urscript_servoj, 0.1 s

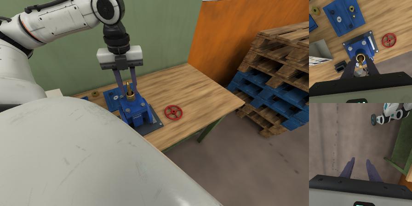R joints -8 125 0 71 126 -92 9, 382 -588 1128, 0 0 -100, 40 92 0, 45. L joints 138 81 -117 129 109 -102 -79, 309 339 1038, -1 0 -100, 80 -60 -1, 38. Torso joints 363. Base. Head 40 49. Camera 130 50 1329, 50 43 -75, 64 -76 0
servoj([-0.1454, 2.1818, 0.0058, 1.2476, 2.1942, -1.6135, 0.1526]) # right
rq_move(164) # right
servoj([2.4027, 1.4115, -2.0341, 2.2506, 1.9008, -1.7771, -1.3743]) # left
rq_move(180) # left
set_torso([0.363])
set_base([0.000, 0.000, 0.0000])
set_head([0.7004, 0.8501])

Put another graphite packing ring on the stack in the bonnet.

servoj([-0.1451, 2.1816, 0.0057, 1.2464, 2.1942, -1.6142, 0.1516]) # right
servoj([2.5208, 1.3774, -2.0914, 2.2178, 1.9631, -1.8055, -1.3773]) # left
